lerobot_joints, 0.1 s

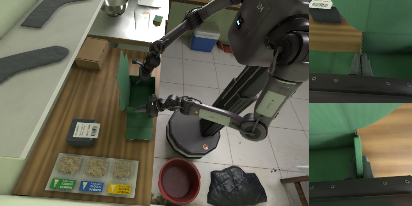R joints 37 16 -62 69 -33 -55 90, 571 -48 30, 42 0 -91, 1 -100 0, 9. L joints -2 28 -35 91 18 -26 30, 553 182 63, 84 -5 -53, -6 -100 0, 3. Torso joints 877. Base. Camera 527 607 824, -8 -53 -85, -100 -1 10
{"right_j1.pos": 37.2, "right_j2.pos": 16.5, "right_j3.pos": -61.8, "right_j4.pos": 68.6, "right_j5.pos": -33.4, "right_j6.pos": -55.2, "right_j7.pos": 89.6, "right_grip.pos": 8, "left_j1.pos": -2.4, "left_j2.pos": 27.5, "left_j3.pos": -35.5, "left_j4.pos": 91.2, "left_j5.pos": 18.1, "left_j6.pos": -25.7, "left_j7.pos": 30.2, "left_grip.pos": 2, "t1.pos": 877.3, "forward.pos": 0.0, "left.pos": 0.0, "turn_left.pos": 0.0}

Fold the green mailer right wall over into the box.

{"right_j1.pos": 37.3, "right_j2.pos": 16.0, "right_j3.pos": -61.5, "right_j4.pos": 68.2, "right_j5.pos": -33.5, "right_j6.pos": -55.5, "right_j7.pos": 89.9, "right_grip.pos": 5, "left_j1.pos": -2.0, "left_j2.pos": 27.2, "left_j3.pos": -35.8, "left_j4.pos": 90.5, "left_j5.pos": 18.5, "left_j6.pos": -25.6, "left_j7.pos": 29.7, "left_grip.pos": 19, "t1.pos": 877.1, "forward.pos": -0.1, "left.pos": -0.1, "turn_left.pos": 0.0}
